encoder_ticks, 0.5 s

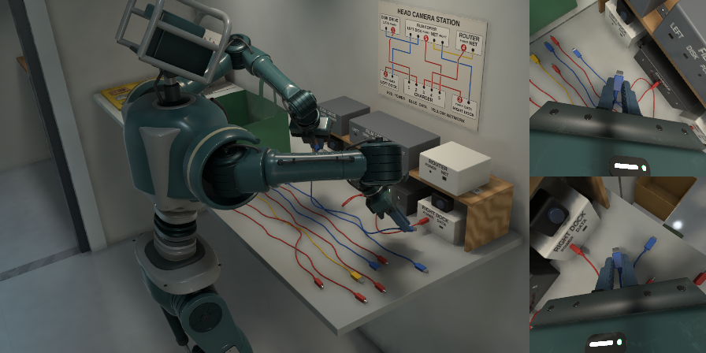R joints 96 42 -122 109 -129 77 -61, 505 -267 83, 43 -37 -82, -64 -76 1, 15. L joints 108 13 -110 105 -103 93 -49, 469 76 203, 43 37 -82, 65 -76 0, 15. Torso joints 482. Base. Camera -390 -1240 933, 40 79 -46, 86 -49 -9
3143,2529,665,3286,583,2923,1350,15,3281,2201,799,3247,875,3110,1487,15,482,0,0,2048

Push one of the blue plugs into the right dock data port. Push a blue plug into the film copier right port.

3141,2585,630,3247,507,2703,1110,0,3273,2023,857,3083,849,3033,1271,0,482,0,0,2048
